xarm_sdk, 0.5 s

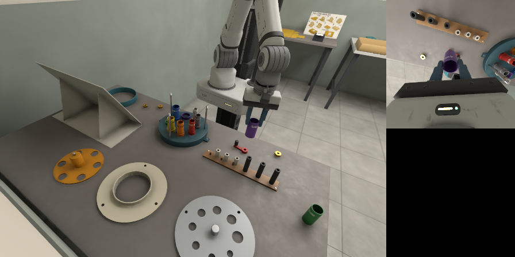R 414 326 180, 0 0 -100, 43 -90 0, 35. Base. Camera 989 458 578, -64 -44 -63, -60 80 5
arm.set_servo_cartesian([414.4, 326.1, 179.8, -179.8, -0.2, 25.4])
arm.set_gripper_position(274)
base.move(0.0, 0.0, 0.0)

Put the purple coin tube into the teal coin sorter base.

arm.set_servo_cartesian([405.3, 209.1, 224.5, -180.3, 0.2, -1.4])
arm.set_gripper_position(3)
base.move(0.2, 0.0, 0.0)
